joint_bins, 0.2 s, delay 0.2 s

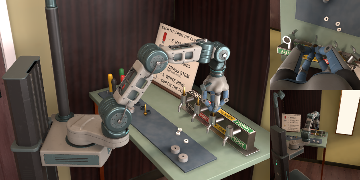R joints 26 -49 30 71 0 79 -71, 623 104 162, 0 0 -100, -7 100 0, 3, tips 0 -11 157, 11 0 157, 0 11 157, -11 0 157. Torso joints 560. Base. Camera 382 -1356 1011, -6 88 -46, 100 6 -2

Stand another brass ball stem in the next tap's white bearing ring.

128 128 128 128 128 128 128 28 128 123 128 135 128 128 128 135 128 121 128 128 128 128 128 128
